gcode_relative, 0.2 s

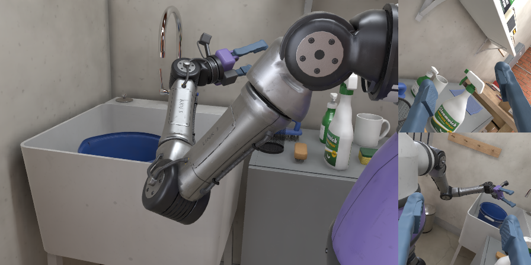R 355 -116 1211, -34 94 -7, 94 34 5, 100. L 493 386 1098, 70 -70 17, -54 -35 77, 77. Camera -494 291 1223, 92 22 -32, 24 -97 3

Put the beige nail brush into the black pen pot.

T2 G91 G1 X12.8 Y-12.8 Z-12.8 A-12.0 B7.7 C-4.5 S74.0
